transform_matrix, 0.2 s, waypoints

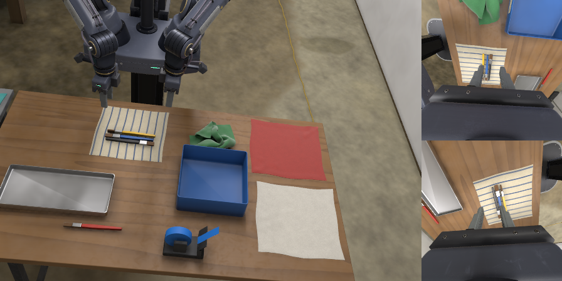R 475 -73 209, 0 0 -100, -98 18 0, 36. L 472 136 239, 0 -7 -100, 100 -1 0, 36. Base. Camera 1592 177 1248, -68 7 -73, -2 99 12
right matrix: -0.184 -0.983 0.003 0.475 -0.983 0.184 0.004 -0.073 -0.004 -0.002 -1.000 0.209; gripper: 0.036
left matrix: 0.010 1.000 0.001 0.472 0.998 -0.010 -0.069 0.136 -0.069 0.001 -0.998 0.239; gripper: 0.036
base: 0.000 0.000 0.000

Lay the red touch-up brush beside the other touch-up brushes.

right matrix: -0.179 -0.984 -0.001 0.480 -0.984 0.179 0.004 -0.073 -0.004 0.001 -1.000 0.207
left matrix: 0.007 1.000 -0.004 0.476 0.997 -0.008 -0.071 0.136 -0.071 -0.003 -0.997 0.237
base: 0.094 -0.009 -0.007
